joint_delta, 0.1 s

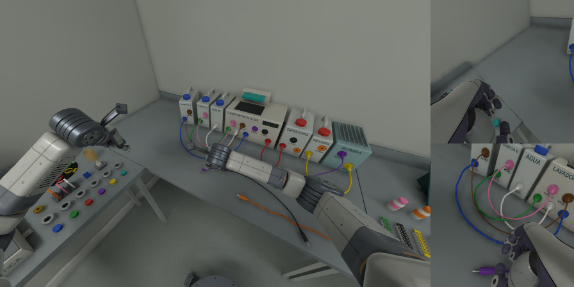R joints 54 17 -71 97 22 -80 88, 576 36 40, 6 29 -96, 98 -20 0, 8, tips 17 30 106, 18 63 108, 6 43 74, -10 40 66, -22 39 60. L joints 36 57 -20 123 40 -99 80, 530 340 196, 20 -21 -96, -74 -67 0, 13, tips 17 -27 106, 17 -67 107, 7 -43 74, -10 -40 66, -21 -39 59. Torso joints 715. Base. Head 0 43. Camera 133 0 582, 73 0 -68, 0 -100 0

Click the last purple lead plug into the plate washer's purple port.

R505523495502550575408501t500500500i500500500m500500500r500500500l500500500 Lt500500500i500500500m500499500r500500500l500500499 B500500500
